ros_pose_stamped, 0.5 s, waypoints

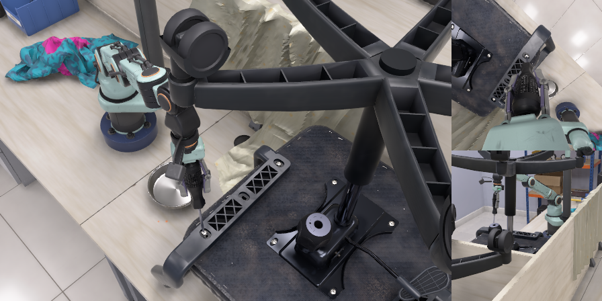R 460 236 1138, 18 9 -98, 16 -98 -6, 31. Camera 910 288 1828, -61 1 -79, 1 100 0
pose: {position: {x: 0.4596, y: 0.2358, z: 1.1384}, orientation: {x: -0.991, y: -0.079, z: -0.096, w: 0.039}}
gripper: {position: 0.0309}

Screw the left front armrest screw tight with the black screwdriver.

pose: {position: {x: 0.4605, y: 0.2366, z: 1.1323}, orientation: {x: -0.995, y: 0.023, z: -0.081, w: 0.047}}
gripper: {position: 0.0216}
